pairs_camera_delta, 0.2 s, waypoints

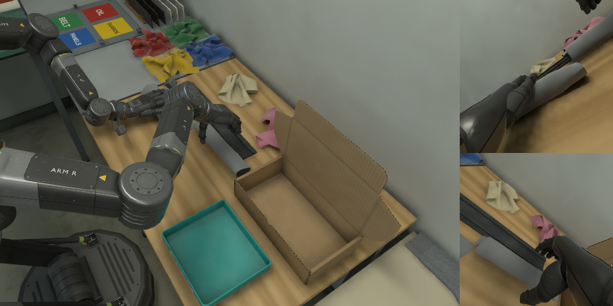R -38 -58 1046, 0 65 76, 82 -43 37, 84, tips 15 -3 124, 21 96 126, 3 97 125, -13 97 122, -28 97 106. L -243 -120 1242, 42 36 83, -71 70 6, 30, tips 57 -103 74, 27 -143 97, 5 -154 102, -17 -144 98, -40 -123 85. Base. Camera 841, 0 -65 -76

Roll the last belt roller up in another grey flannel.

R: position x=+0 y=+0 z=+1 grip=+1 thumb thumb_x=+0 thumb_y=+0 thumb_z=+0 index index_x=+0 index_y=+0 index_z=+0 middle middle_x=+0 middle_y=+0 middle_z=+0 ring ring_x=+0 ring_y=+1 ring_z=+0 little little_x=+0 little_y=+0 little_z=+1 | L: position x=+10 y=-5 z=+7 rotation rx=+0.1 ry=-0.5 rz=+0.2 grip=+1 thumb thumb_x=-2 thumb_y=+1 thumb_z=+2 index index_x=+0 index_y=+0 index_z=+0 ring ring_x=+0 ring_y=+0 ring_z=+0 little little_x=+1 little_y=+1 little_z=+1 | base forward=+0 left=+0 turn_left=+0.0
